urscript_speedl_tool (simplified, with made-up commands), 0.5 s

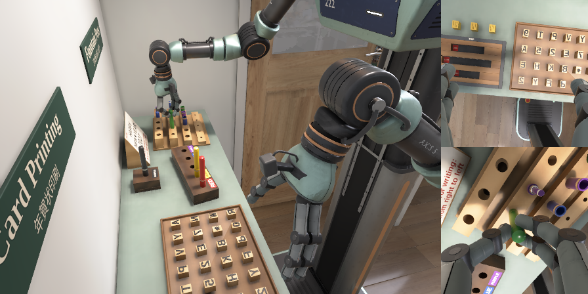R -193 510 980, 4 100 9, 64 -9 77, 2, tips 0 -10 144, 12 9 145, -12 9 146. L 81 357 298, -36 93 -11, -30 0 96, 126, tips 0 75 145, 12 -74 147, -12 -74 147. Base. Camera 625, 0 56 83, 100 0 0

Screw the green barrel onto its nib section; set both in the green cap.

right: speedl(in_tool([0.003, 0.000, 0.001, -0.03, -0.08, 0.85]), a=5)
right: rq_move(255)
right: set_thumb([0.000, 0.000, 0.000])
right: set_index([0.000, 0.000, 0.000])
right: set_middle([0.000, 0.000, 0.000])
left: speedl(in_tool([0.000, 0.000, 0.000, 0.00, 0.00, 0.00]), a=5)
left: rq_move(0)
left: set_thumb([0.000, 0.000, 0.000])
left: set_index([0.000, 0.000, 0.000])
left: set_middle([0.000, 0.000, 0.000])
set_base([0.000, 0.000, 0.000])
